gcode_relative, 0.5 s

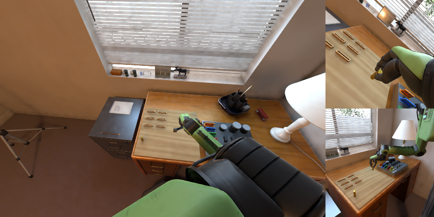R 409 -338 150, 6 -5 -100, 90 -44 8, 7, tips 15 36 124, 24 58 125, 5 58 125, -10 43 55. Base. Head -28 52. Camera 117 -36 842, 54 -29 -79, -47 -88 0

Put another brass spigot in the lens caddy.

G91 G1 X0.0 Y0.0 Z0.0 A0.0 B0.0 C0.0 S0.0
M100 (base) 0.0 0.0 -17.7
